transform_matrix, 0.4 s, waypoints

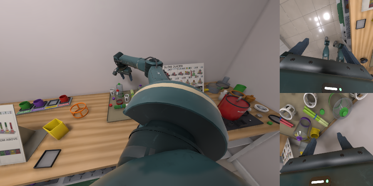R 421 -719 185, -4 -35 -94, 100 -9 -1, 69. L 472 236 385, 0 0 -100, 0 -100 0, 110. Base. Head -69 37. Camera 60 -81 569, 29 -75 -60, -93 -36 0
right matrix: 0.084 0.996 -0.039 0.421 0.933 -0.092 -0.348 -0.719 -0.351 -0.007 -0.937 0.185; gripper: 0.069
left matrix: 1.000 0.000 -0.001 0.472 0.000 -1.000 -0.001 0.236 -0.001 0.001 -1.000 0.385; gripper: 0.110
base: 0.000 0.000 0.000
head: -1.204 0.641

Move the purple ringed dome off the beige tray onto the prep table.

right matrix: 0.083 0.996 -0.038 0.422 0.933 -0.091 -0.348 -0.718 -0.350 -0.007 -0.937 0.185; gripper: 0.070
left matrix: 1.000 0.000 0.000 0.473 0.000 -1.000 0.000 0.236 0.000 0.000 -1.000 0.385
base: -0.061 -0.047 -0.034
head: -1.203 0.640
